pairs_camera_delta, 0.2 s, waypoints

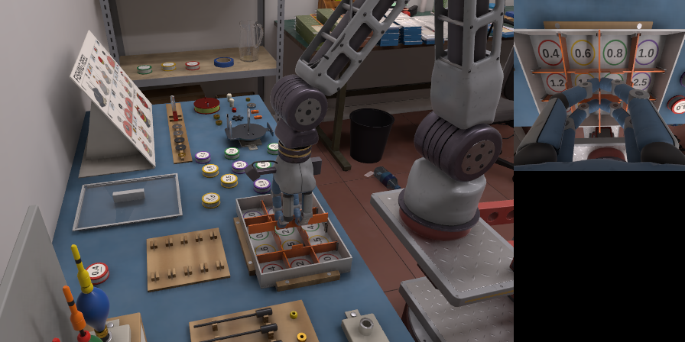R 66 96 826, -1 83 56, -26 -54 80, 0, tips 18 -5 145, 18 6 146, -18 5 146, -18 -6 145. Camera 583, 0 -84 -54

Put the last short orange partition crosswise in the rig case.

position x=+0 y=+7 z=+4 rotation rx=+0.0 ry=+0.0 rz=+0.1 thumb thumb_x=+0 thumb_y=+30 thumb_z=-21 index index_x=+0 index_y=-42 index_z=-34 middle middle_x=+0 middle_y=-42 middle_z=-33 ring ring_x=+0 ring_y=+40 ring_z=-31
